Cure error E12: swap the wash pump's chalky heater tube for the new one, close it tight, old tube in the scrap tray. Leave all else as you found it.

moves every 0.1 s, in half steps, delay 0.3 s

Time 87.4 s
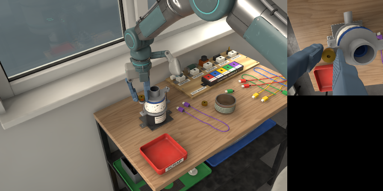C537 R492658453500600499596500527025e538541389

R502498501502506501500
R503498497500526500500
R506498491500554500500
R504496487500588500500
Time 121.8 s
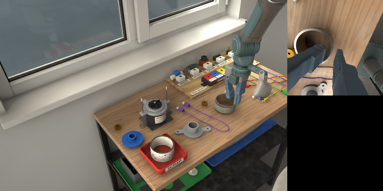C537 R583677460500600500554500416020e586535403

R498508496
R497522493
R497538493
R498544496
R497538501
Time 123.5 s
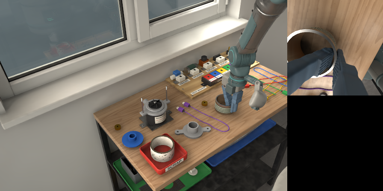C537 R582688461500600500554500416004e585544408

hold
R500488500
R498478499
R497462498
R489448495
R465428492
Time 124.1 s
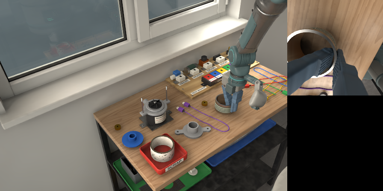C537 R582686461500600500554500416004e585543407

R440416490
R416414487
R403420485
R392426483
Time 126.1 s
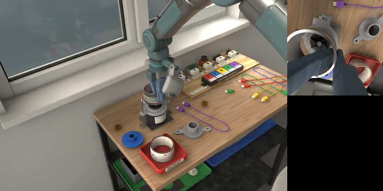C537 R506662452500600500554500416004e545535390

hold
hold
R503496499
R504496500
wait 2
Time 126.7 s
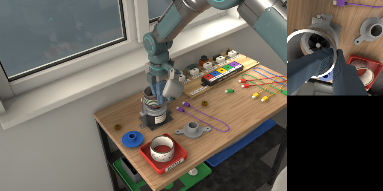C537 R506663452500600500554500416004e545536390

hold
R499512497
R499524497
R501530498
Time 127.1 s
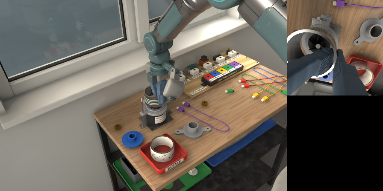C537 R507663452500600500554500416004e545536390

R501524498
R502516497
R502510497
hold
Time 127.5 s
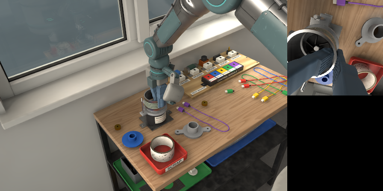C537 R507668452500600500554500416004e544539392

hold
R501500498500500500514
hold
hold
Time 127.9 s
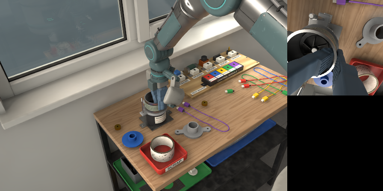C537 R507670452500600500554500416004e544540392

hold
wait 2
R502488497
R504480493
R504462493
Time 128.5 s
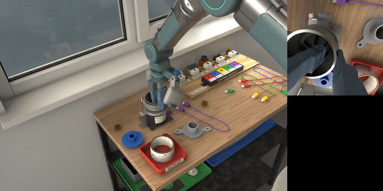C537 R507670452500600500554500416020e544540392

R502450494500500500523
R493442493500504500500
R484444485500508500500
R457448463500516500500
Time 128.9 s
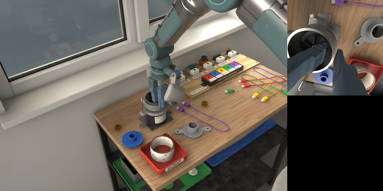C537 R507664451500600500554500416020e545536390

R433458441500522500500
R414484424498526499500
R409512423498526499500
R417548430500524500500
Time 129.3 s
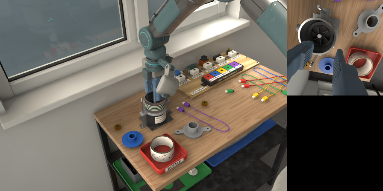C537 R499654444499600500545501411043e543529383

R432572442500522500500
R453594457500516500500
R471602473499512502500
R487588486499508502500
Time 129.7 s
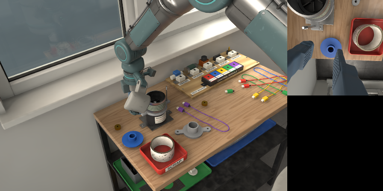C537 R482662430501600500529500404043e531535378

R497562495
R502530498
hold
hold
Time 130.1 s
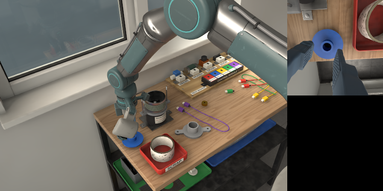C537 R477680427501600500522500403043e525547380

hold
hold
hold
R502510500
R502520500
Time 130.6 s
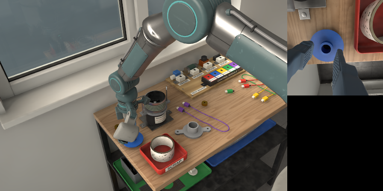C537 R477682427500600500523500403043e525548381

R502530500
R502528500
R502522500
R502514502
R499506506
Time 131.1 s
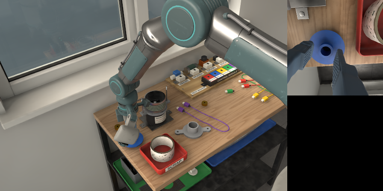C537 R477686427500600500523500403043e523552382

R501504506
hold
hold
R502496498502500500460
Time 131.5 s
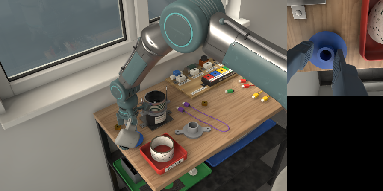C537 R477690428500600500523500403043e523555383

R502496498502500500460
R502498498500500502460
R502498499500500502460
R502498500500500500500
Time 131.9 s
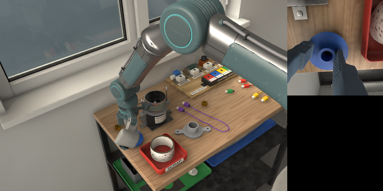C537 R477690428500600500523500403043e523554382

hold
hold
R502498498
hold
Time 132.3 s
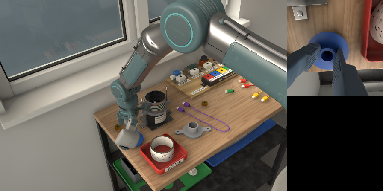C537 R477690428500600500523500403030e523555383

hold
R502488498
R502474498
R502452498
R502430500
R502400500
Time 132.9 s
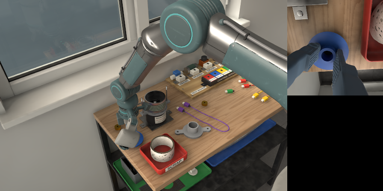C537 R477689428500600500523500403030e523553382

R507376506500496500500
R518366519500492500500
R535372535498486500500
R553392558498480499500
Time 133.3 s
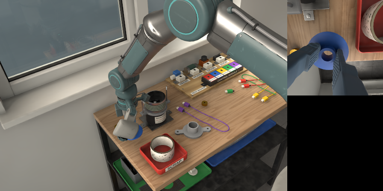C537 R477673428500600501523501403030e528540378

R569418576498476499500
R582456590500474500500
R586490595501472498500
R572524580503476499500
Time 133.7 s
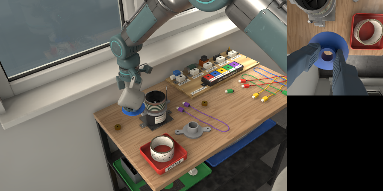C537 R485649437499600500534500406030e538529379

R554546558503480499500
R530550528503486499500
R513540510
R501522498
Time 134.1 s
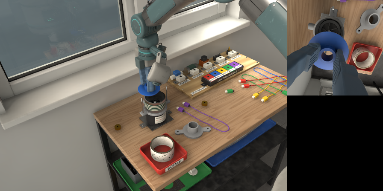C537 R501649455499600499550500414030e545534388

R499506497500500500500
R499498497
hold
hold
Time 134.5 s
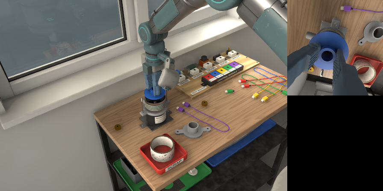C537 R503657457500600500554500416030e545537391

hold
R499506497
R499514497
R501518498
R501514498
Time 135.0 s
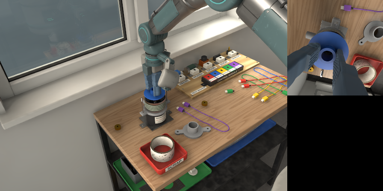C537 R503657457500600500554500416030e545537391

R501510498
R501506498500500500513
R501502498
hold
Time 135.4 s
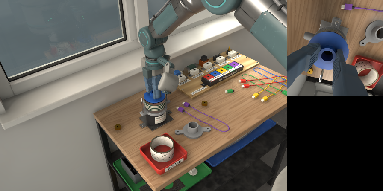C537 R503661457500600500554500416030e544540392

hold
hold
hold
R503490495
